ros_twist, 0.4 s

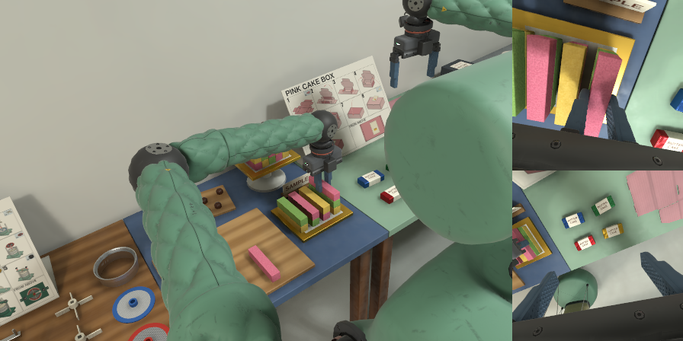R 791 -463 1142, 0 0 -100, 0 -100 0, 110. L 804 -183 863, 0 0 -100, 19 -98 0, 23. Camera -81 269 1642, 79 -22 -58, -35 -93 -12

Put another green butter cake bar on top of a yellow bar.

right_twist: {linear: {x: 0.000, y: -0.001, z: 0.000}, angular: {x: 0.00, y: 0.00, z: 0.00}}
right_gripper: {position: 0.110}
left_twist: {linear: {x: 0.000, y: -0.001, z: 0.000}, angular: {x: 0.00, y: 0.00, z: 0.00}}
left_gripper: {position: 0.030}
